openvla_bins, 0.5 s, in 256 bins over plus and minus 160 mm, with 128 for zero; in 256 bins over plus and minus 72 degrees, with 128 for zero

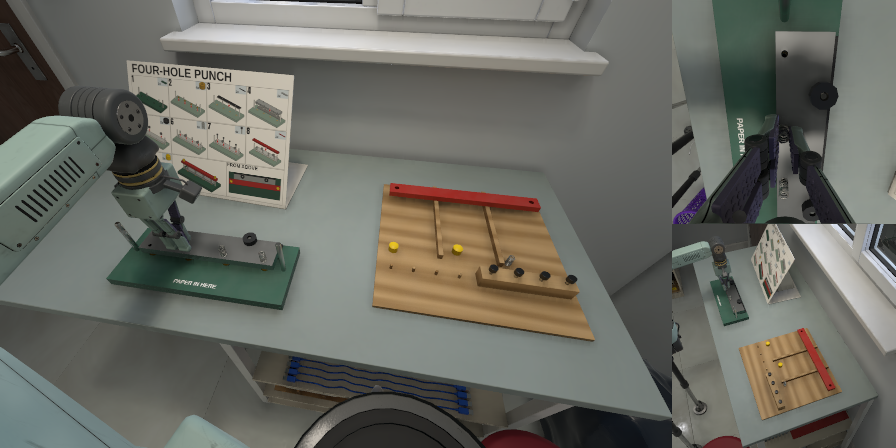R -299 28 558, 0 69 73, 16 -72 68, 10. Base. Camera 505, 0 -69 -73

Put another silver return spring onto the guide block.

128 130 131 128 128 128 16 128 128 128
